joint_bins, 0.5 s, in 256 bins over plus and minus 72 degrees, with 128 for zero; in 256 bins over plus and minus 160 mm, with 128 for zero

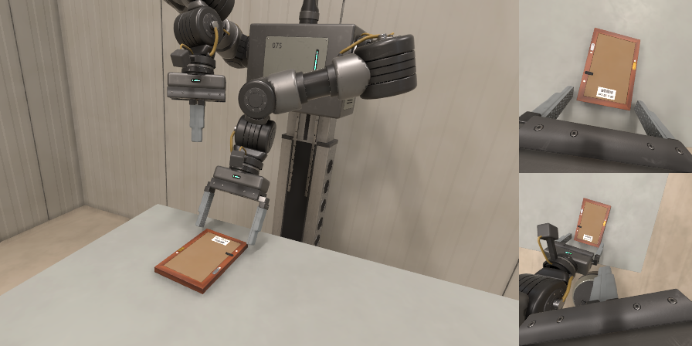R joints 112 -2 -115 78 -59 19 -41, 600 21 1020, 17 15 -97, 57 -82 -2, 0. L joints 86 15 -107 90 -66 -33 168, 625 122 850, 50 4 -87, 9 -100 0, 110. Torso joints 730. Camera 1044 426 1161, -82 -46 -34, -51 85 8

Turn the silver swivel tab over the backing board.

128 128 128 128 128 128 128 1 126 128 128 126 130 127 126 255 128
